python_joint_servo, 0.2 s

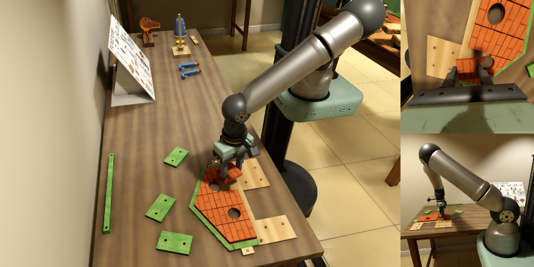R joints 17 51 -51 100 49 54 70, 362 -422 58, 0 0 -100, 36 -93 0, 47. Torso joints 463. Base. Camera 926 -637 690, -76 16 -63, 21 98 0
arm.servo_j([0.298, 0.889, -0.890, 1.751, 0.850, 0.938, 1.222])
arm.gripper.move(0.047)
torso.move(0.463)
base.move(0.000, 0.000, 0.000)

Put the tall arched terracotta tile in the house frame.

arm.servo_j([0.283, 0.945, -0.926, 1.703, 0.899, 0.975, 1.475])
arm.gripper.move(0.037)
